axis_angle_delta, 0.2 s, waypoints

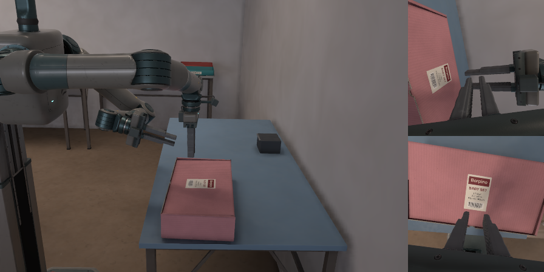R 603 2 223, 1 0 -100, -6 -100 0, 30. L 530 24 262, 96 -6 -27, 27 -2 96, 14. Base. Camera 620 -1260 752, 2 94 -34, 100 -1 3

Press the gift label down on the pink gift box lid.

right position: 0.0 0.0 2.4
left position: 0.0 0.0 2.4
base: 0.0 0.0 0.0
